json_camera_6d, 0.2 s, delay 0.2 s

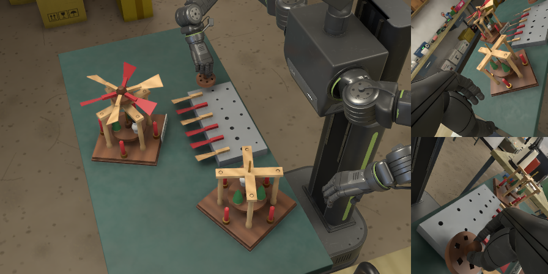R 2 -217 1685, 1 65 76, 45 68 -59, 6, tips 13 25 105, 13 51 106, 5 37 56, -8 34 50, -18 33 46. L 320 142 1156, 1 66 75, 96 20 -19, 36, tips 12 -15 104, 18 -63 105, 3 -64 105, -10 -64 102, -23 -66 92. Base. Camera 1233, -1 -66 -75
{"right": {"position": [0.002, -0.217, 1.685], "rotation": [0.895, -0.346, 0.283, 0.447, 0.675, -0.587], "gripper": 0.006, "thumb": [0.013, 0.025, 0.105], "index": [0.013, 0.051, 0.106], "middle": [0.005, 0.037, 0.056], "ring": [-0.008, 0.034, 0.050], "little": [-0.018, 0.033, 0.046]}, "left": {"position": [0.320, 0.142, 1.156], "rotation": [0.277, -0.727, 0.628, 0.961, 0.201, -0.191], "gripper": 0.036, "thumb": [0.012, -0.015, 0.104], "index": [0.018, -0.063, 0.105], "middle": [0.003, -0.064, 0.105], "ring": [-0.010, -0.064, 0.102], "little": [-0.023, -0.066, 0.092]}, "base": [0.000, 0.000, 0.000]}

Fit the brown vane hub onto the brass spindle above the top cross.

{"right": {"position": [0.027, -0.165, 1.587], "rotation": [0.895, -0.345, 0.284, 0.446, 0.669, -0.594], "gripper": 0.000, "thumb": [0.014, 0.038, 0.101], "index": [0.015, 0.040, 0.101], "middle": [0.005, 0.037, 0.053], "ring": [-0.008, 0.034, 0.048], "little": [-0.018, 0.034, 0.045]}, "left": {"position": [0.320, 0.142, 1.156], "rotation": [0.277, -0.728, 0.627, 0.961, 0.201, -0.191], "gripper": 0.036, "thumb": [0.012, -0.015, 0.104], "index": [0.018, -0.063, 0.105], "middle": [0.003, -0.064, 0.105], "ring": [-0.010, -0.065, 0.102], "little": [-0.023, -0.066, 0.091]}, "base": [0.000, 0.000, 0.000]}
